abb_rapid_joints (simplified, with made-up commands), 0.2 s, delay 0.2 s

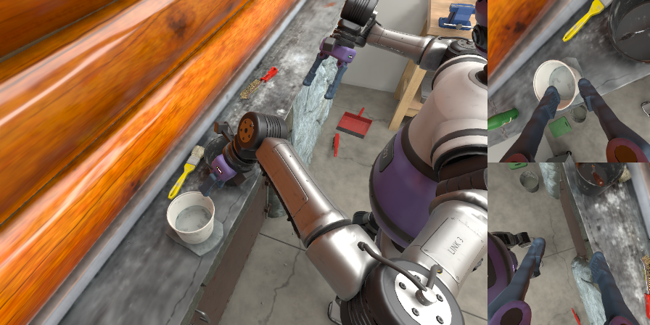R joints 87 24 -55 116 -92 97 31, 403 -22 202, 24 40 -88, 86 -51 0, 70. L joints 126 62 -115 110 -102 75 27, 545 365 149, 53 14 -84, -27 -91 -33, 30. Torso joints 285. Camera 301 676 663, 30 -59 -75, -91 -41 -5
T_ROB_R: MoveAbsJ [87.3,24.0,-55.4,116.3,-92.3,97.3,30.9], v10, fine, tool0;
T_ROB_R: g_MoveTo 69.5;
T_ROB_L: MoveAbsJ [125.5,62.5,-115.4,110.2,-102.4,74.6,26.9], v10, fine, tool0;
T_ROB_L: g_MoveTo 30.4;
Set_torso [284.8];

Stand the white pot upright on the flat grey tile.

T_ROB_L: MoveAbsJ [130.2,62.7,-112.3,110.9,-97.8,80.4,25.5], v100, fine, tool0;
T_ROB_L: g_MoveTo 74.0;
